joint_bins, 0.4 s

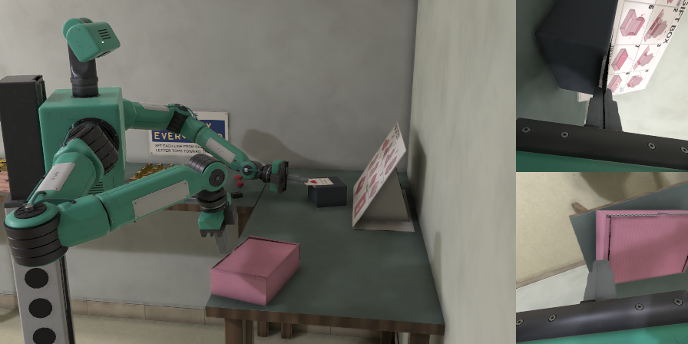R joints 121 105 -116 132 -88 83 -127, 374 -445 147, 19 20 -96, 39 88 26, 0. L joints 72 50 -102 89 -85 -21 74, 752 208 80, 80 -59 -9, 7 -5 100, 0. Torso joints 590. Base. Camera 212 -1707 714, 18 94 -29, 98 -19 -1

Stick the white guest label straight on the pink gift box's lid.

128 128 128 128 128 128 129 0 129 129 129 130 131 130 126 0 128 128 128 128
